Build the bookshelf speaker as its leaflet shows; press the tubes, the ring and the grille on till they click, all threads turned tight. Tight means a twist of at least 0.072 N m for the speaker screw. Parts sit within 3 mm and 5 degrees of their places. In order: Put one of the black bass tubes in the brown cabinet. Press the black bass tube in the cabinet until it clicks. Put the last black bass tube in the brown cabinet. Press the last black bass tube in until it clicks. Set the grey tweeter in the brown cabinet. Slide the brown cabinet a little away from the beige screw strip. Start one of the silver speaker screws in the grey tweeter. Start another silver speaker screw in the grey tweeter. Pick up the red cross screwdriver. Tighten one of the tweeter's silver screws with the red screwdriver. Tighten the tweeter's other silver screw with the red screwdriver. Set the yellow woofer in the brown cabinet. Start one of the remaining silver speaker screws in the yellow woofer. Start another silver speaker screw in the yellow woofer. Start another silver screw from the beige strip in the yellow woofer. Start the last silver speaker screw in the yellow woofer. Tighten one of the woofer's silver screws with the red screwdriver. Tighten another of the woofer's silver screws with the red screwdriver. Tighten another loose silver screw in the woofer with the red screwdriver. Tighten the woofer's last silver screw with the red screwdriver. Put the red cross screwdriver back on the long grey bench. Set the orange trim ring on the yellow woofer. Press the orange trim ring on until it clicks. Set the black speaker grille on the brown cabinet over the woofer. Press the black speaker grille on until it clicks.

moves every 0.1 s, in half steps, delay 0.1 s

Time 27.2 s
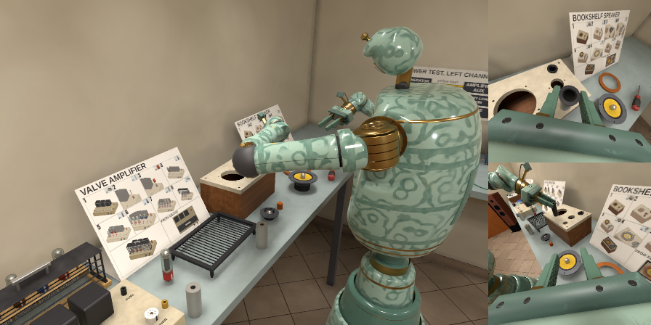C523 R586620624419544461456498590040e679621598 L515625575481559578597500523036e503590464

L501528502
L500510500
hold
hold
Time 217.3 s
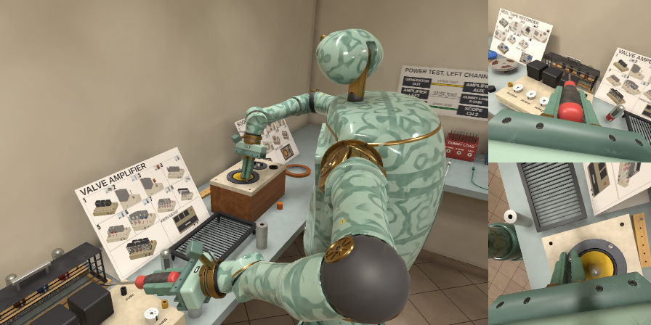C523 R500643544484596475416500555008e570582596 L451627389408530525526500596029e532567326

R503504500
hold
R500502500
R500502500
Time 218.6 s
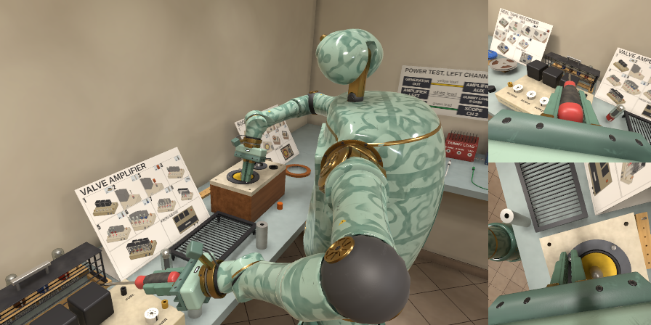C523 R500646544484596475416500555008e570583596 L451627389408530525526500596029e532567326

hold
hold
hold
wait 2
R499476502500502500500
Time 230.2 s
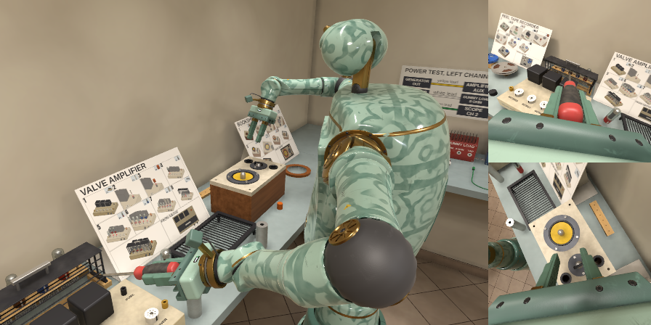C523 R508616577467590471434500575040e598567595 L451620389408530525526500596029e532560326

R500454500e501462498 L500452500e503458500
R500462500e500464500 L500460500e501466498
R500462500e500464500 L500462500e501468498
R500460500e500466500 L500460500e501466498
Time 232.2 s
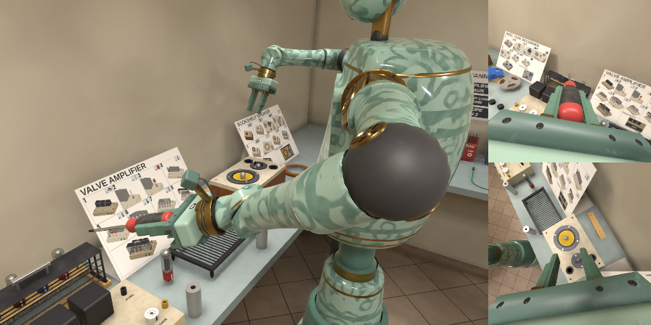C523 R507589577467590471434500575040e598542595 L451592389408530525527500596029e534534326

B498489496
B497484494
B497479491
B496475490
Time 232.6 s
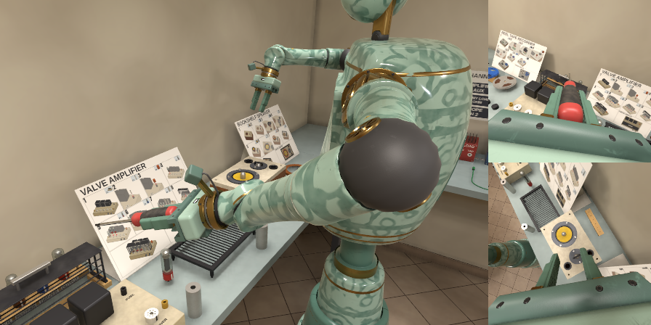C523 R511589583467590471435500576040e601542599 L452592396409530527528500596029e534534330

L501498503 B495472489
B495468487
B494464485
B494461484
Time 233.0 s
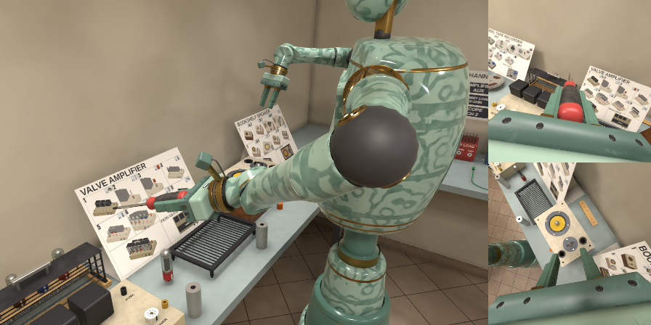C523 R522589597466590473438500578040e611542609 L455592412410530530532500595029e535534343

B493458483
B493455482
B492453481
B492452481
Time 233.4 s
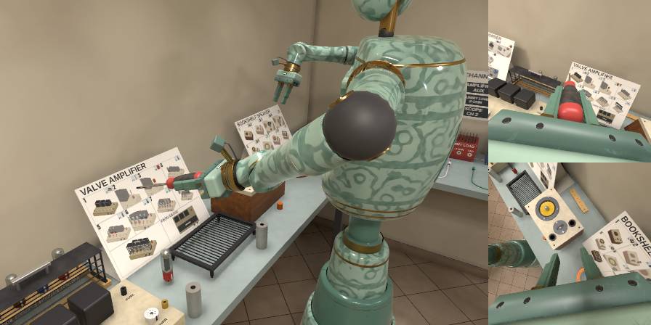C523 R537589617465590474442500581040e627542624 L461592436411530535536500593029e537534362

B492451481
B492451480
B491451480
B491451480
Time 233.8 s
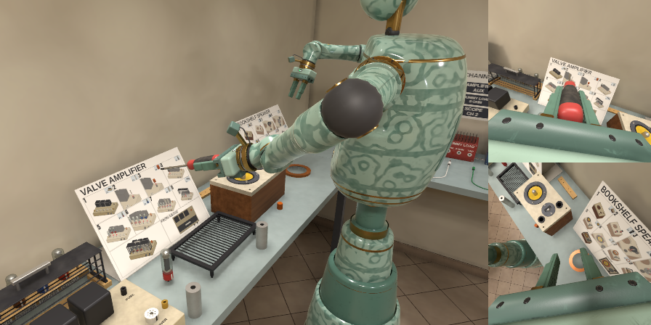C523 R556589639463590476447500585040e646542640 L470592463414530540542500591029e541534385

R503498499 B492451481
B492452481
B493455482
B493457482
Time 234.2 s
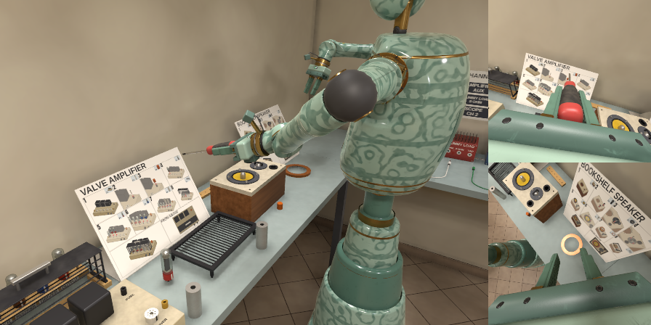C523 R577589660462590479452500588040e666542655 L480592489416530545547500588029e546534406

B493459483
B493462485
B494465486
B495469488
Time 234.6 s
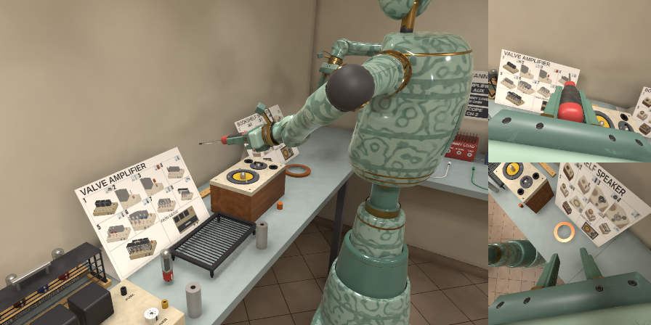C523 R594589676461590480456500590040e684542667 L489592510418530549551500586029e551534425

B496473489
B497477491
B497481492
B498486494
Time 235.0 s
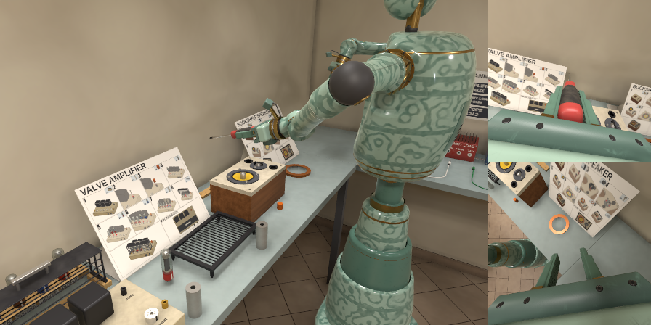C523 R606589686460590482459500591040e696542675 L495592523420530552554500584029e555534437

B499491496
hold
hold
hold
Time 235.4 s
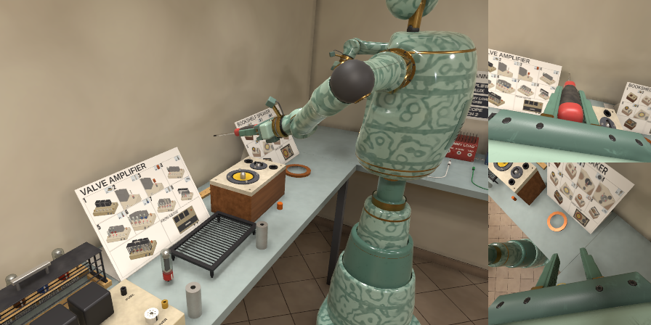C523 R609589688460590482460500592040e701542677 L497592527420530552555500584029e557534441

hold
hold
hold
hold
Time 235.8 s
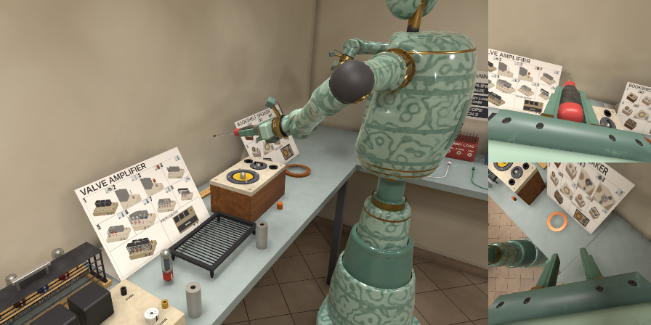C523 R609589688460590482460500592040e701542677 L497592527420530552555500584029e557534441

hold
E503500
E520500
E549500
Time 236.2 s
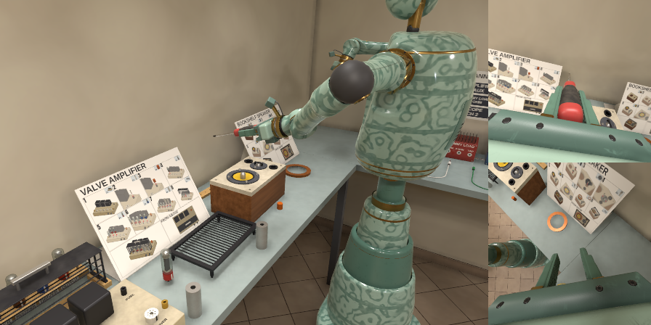C523 R609589688460590482460500592040e701542677 L497592527420530552555500584029e557534441

E583500
E614500
E635500
E644500
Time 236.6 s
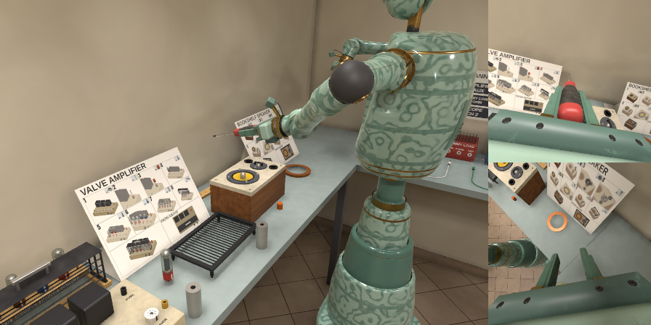C523 R609589688460590482460500592040e701542677 L497592527420530552555500584029e557534441

E640500
E623500
E596500
E561500
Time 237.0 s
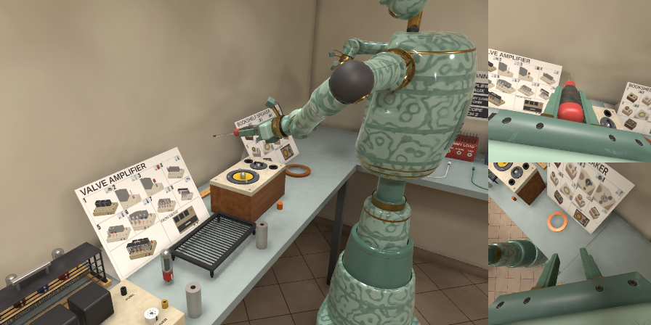C523 R609589688460590482460500592040e701542677 L497592527420530552555500584029e557534441

hold
hold
hold
hold
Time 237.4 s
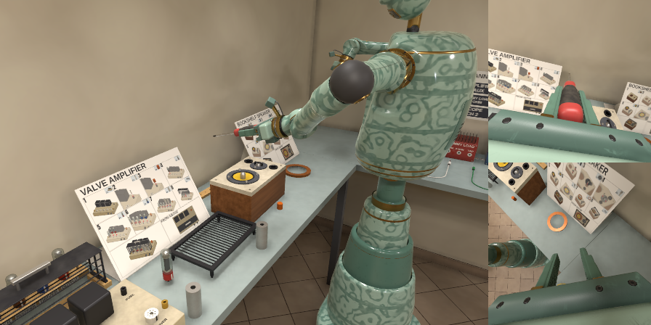C523 R609589688460590482460500592040e701542677 L497592527420530552555500584029e557534441

hold
hold
L499502508515492481500
L497506521532482461500
L494506529546472442500
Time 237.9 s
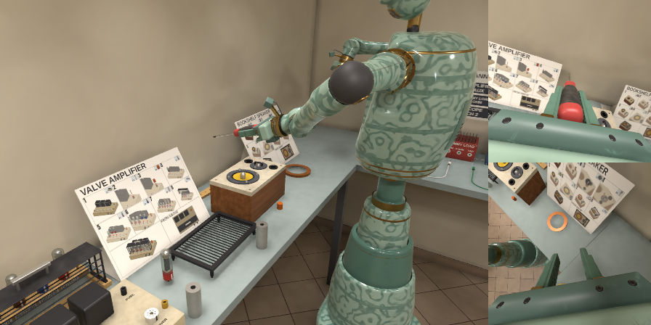C523 R609589688460590482460500592040e701542677 L497593528421534551551488585029e557535441

L495506533554464433500
L498508537556456431500
L498510537554452431500
L498510537552446431500
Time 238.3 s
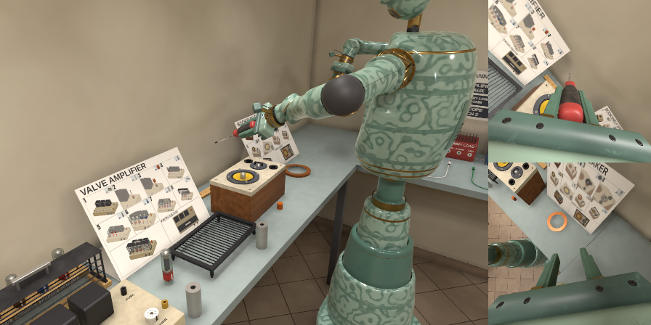C523 R609589688460590482460500592040e701542677 L496595536428552546506439579029e553542443

L496508537550442432500
L498508537546438434500
L497510533545436436500
L497508535541430439500
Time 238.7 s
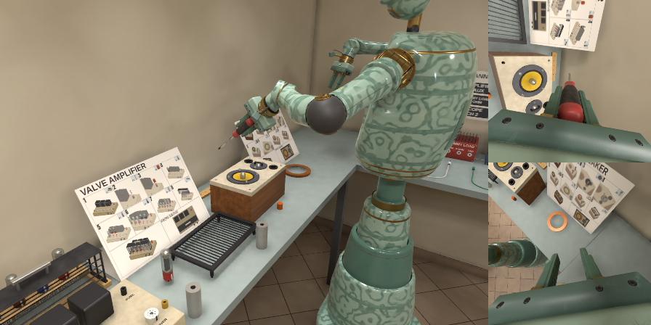C523 R609589688460590482460500592040e701542677 L495597544440570539443429540029e547555451

L500508536538426442500
L500508536534422444500e464534568
L499508535530420447500
L499506535527418449500
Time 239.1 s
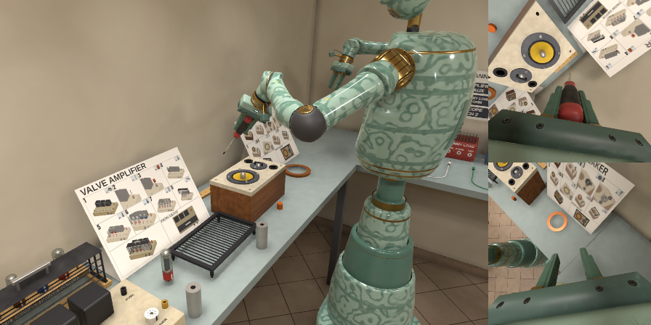C523 R609589688460590482460500592040e701542677 L494599552454584529411459480029e540565465

L499506535523414452500
L499506535519410455500
L499506535516408457500
L499506535512406460500
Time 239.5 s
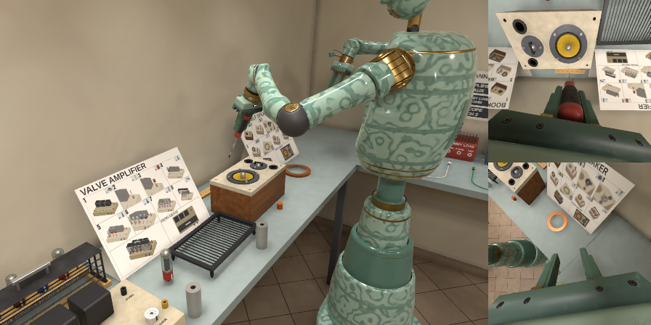C523 R609589688460590482460500592040e701542677 L494601559471594518436495423029e533567481

L499504533508404462500
L499504533503404465500
L497506535497406468500
L499514531494418475500
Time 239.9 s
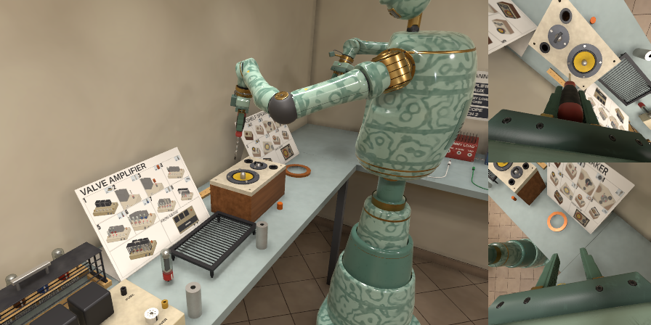C523 R609589688460590482460500592040e701542677 L494602567489599507504507400029e528563496

L501524522495434483500
L500536514496458490500
L501540506497480496500
L502526502
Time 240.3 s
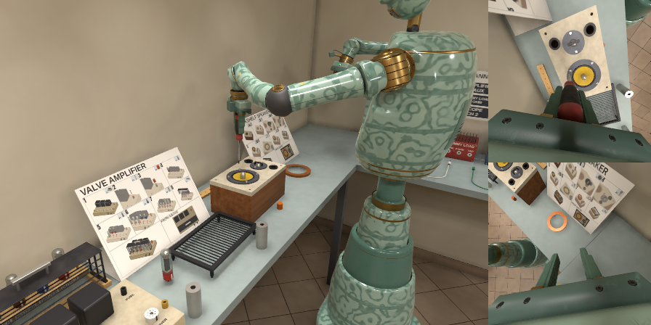C523 R609589688460590482460500592040e701542677 L494608571500600500545500411029e526560507

hold
hold
hold
L502500498
L504504499
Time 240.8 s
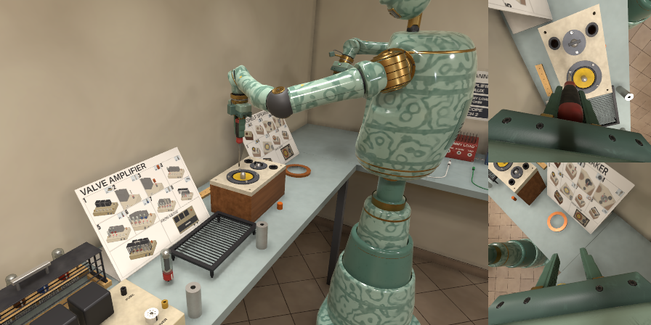C523 R609589688460590482460500592040e701542677 L494610572500600500546500411029e527562508

L506506499
L506506499
L502506498
L500506500
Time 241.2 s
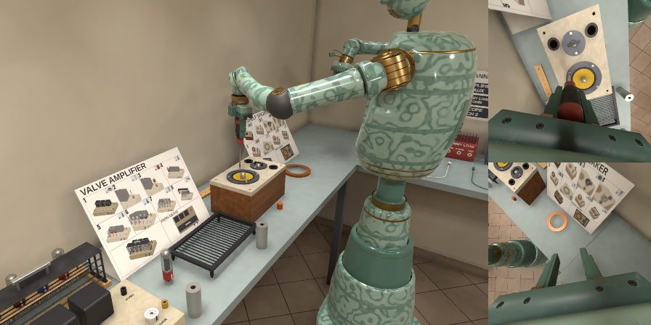C523 R609589688460590482460500592040e701542677 L495612571500600500546500411029e527563507

L500506500
L502504500
L502502500
hold
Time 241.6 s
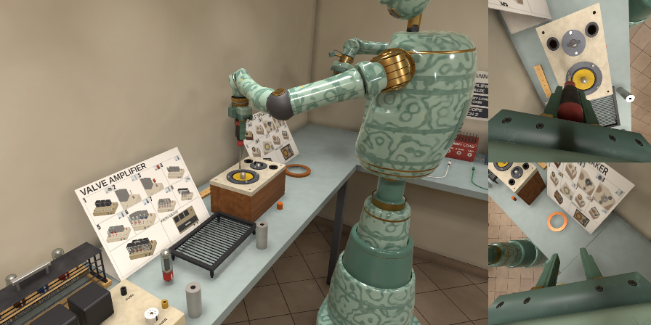C523 R609589688460590482460500592040e701542677 L495613571500600499546500411029e527563507

L500502500
hold
L500500500
hold
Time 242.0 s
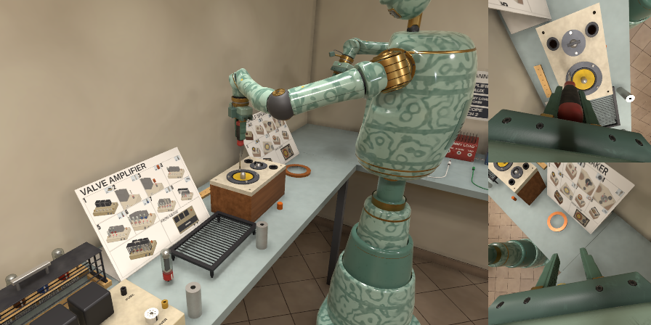C523 R609589688460590482460500592040e701542677 L495613571500600499546500411029e527563508

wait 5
L501502496502506500500
L501502496502536500500
L498502498500570498500
L498502500498596498500
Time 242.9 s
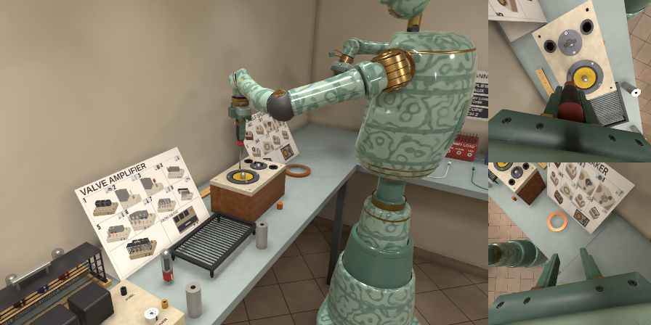C523 R609589688460590482460500592040e701542677 L495613571499600501529501404029e527564507

L500502500498612500500
L504502499498616502500
L502502498500618500500
L501502496500620500500e507520507
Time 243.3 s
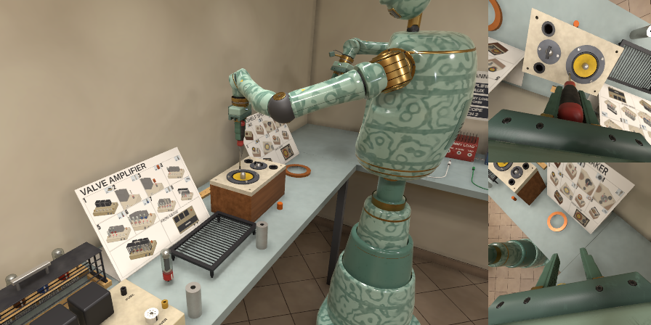C523 R609589688460590482460500592040e701542677 L495613571499600500449500414029e528566508

L502502500498618500500
L500502500498618500500
L502502498498620500500
L502502498498620500500
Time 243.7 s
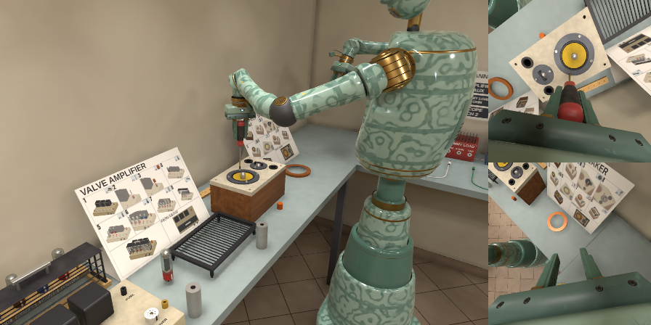C523 R609589688460590482460500592040e701542677 L495613571500600500401500486029e530569509

L500502498498618500500e508518511
L498502498498618498500
L500502498498618500500
L502502498498618502500
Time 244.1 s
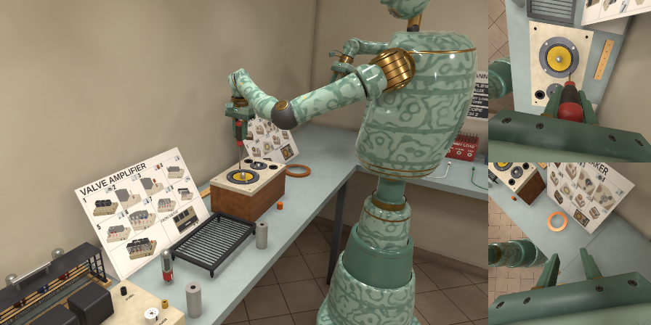C523 R609589688460590482460500592040e701542677 L495613571500600500427500568029e531572511

L502502498498618502500
L500502498498618500500e508516511
L500502498498620500500
L500502498498620500500
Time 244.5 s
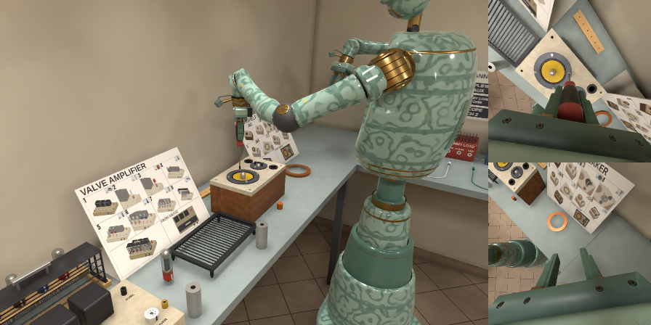C523 R609589688460590482460500592040e701542677 L495613571500600500507500600029e532575512

L500502498498618500500
L498502500498618500500e512516514
L498502500498614500500
L501502496500594502500
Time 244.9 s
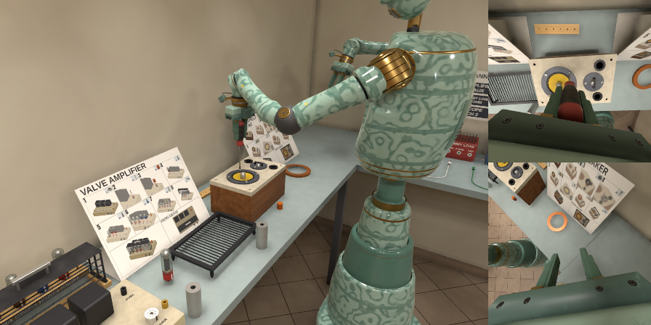C523 R609589688460590482460500592040e701542677 L495613571500600500581500558029e534577514

L502500498500568502500
L500496498500538500500
L496490499500506498500
L500488498500458500500
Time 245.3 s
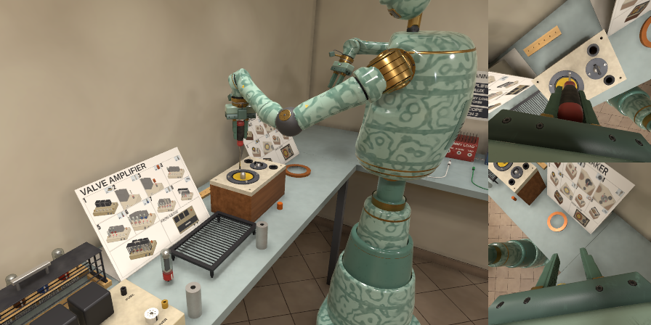C523 R609589688460590482460500592040e701542677 L495613571500600500598500519029e535579515

L502494498500418500500
L502498500500396500500e495490493
L502498500502386500500
L500498500502384500500
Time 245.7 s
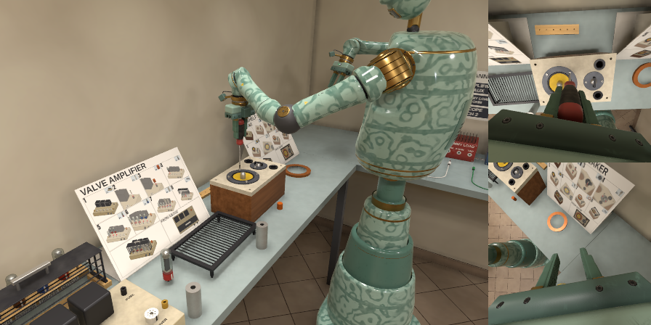C523 R609589688460590482460500592040e701542677 L495612571500600500568500573029e533576514

L502498500500384500500
L502498500500382500500
L502498498502380500500e495492493
L498498500502382498500
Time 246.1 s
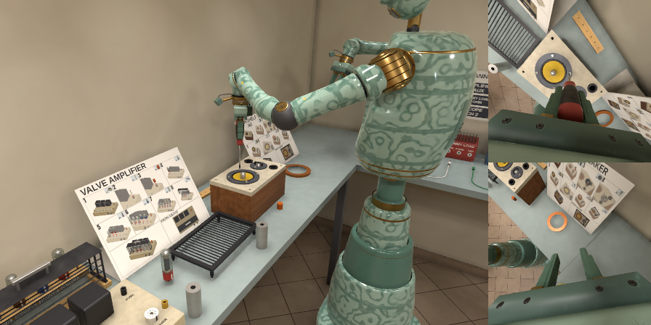C523 R609589688460590482460500592040e701542677 L495612571500600500486500599029e531573511

L500500498502382498500
L502498500500382500500
L502498500500382500500
L502498500502382500500
